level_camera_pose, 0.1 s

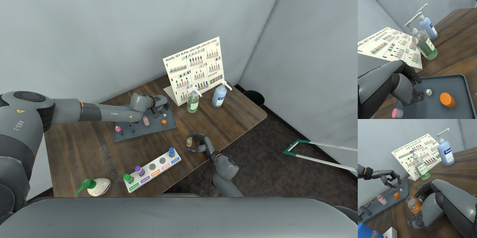R 63 688 301, -89 40 24, 26 -1 97, 54, tips 17 12 123, 27 82 125, 6 82 124, -13 40 66. L -91 664 496, 2 99 11, -64 10 -76, 21, tips 17 -28 123, 25 -65 125, 6 -65 125, -13 -40 66. Base. Head 0 57. Camera 727, 0 84 55, 100 0 0
R516672325411540524526499597054t500500500i500500500m500500500r500500500 L477666374502599511436510424021t500500500i500500500m500500500r500500500 B500500500 E500500

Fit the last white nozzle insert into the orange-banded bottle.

R516672325411540524525499597054 L478668373
